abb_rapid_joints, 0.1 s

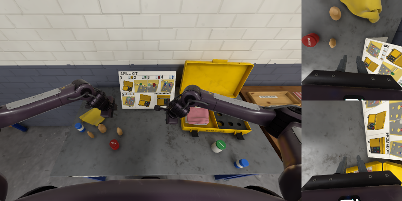R joints 63 41 -83 107 -65 -36 56, 484 -95 198, 35 13 -93, 94 -7 34, 29. L joints 70 55 -89 99 -57 -18 35, 522 218 190, 28 -15 -95, 96 -3 29, 29. Torso joints 944. Base. Head 0 52. Camera 132 1 798, 62 0 -79, 0 -100 0
T_ROB_R: MoveAbsJ [63.2,41.1,-82.9,106.8,-65.5,-36.0,56.2], vmax, fine, tool0;
T_ROB_R: g_MoveTo 29.4;
T_ROB_L: MoveAbsJ [69.8,55.2,-89.0,99.4,-57.4,-17.9,34.5], vmax, fine, tool0;
T_ROB_L: g_MoveTo 28.5;
Set_torso [943.5];
Set_base [0.0,0.0,0.0];
Set_head [0.0,51.5];

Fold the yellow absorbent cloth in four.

T_ROB_R: MoveAbsJ [63.2,41.1,-82.8,106.8,-65.6,-35.9,56.3], vmax, fine, tool0;
T_ROB_L: MoveAbsJ [71.9,57.7,-91.0,94.2,-56.6,-12.1,27.4], vmax, fine, tool0;
Set_base [0.0,-0.2,0.0];
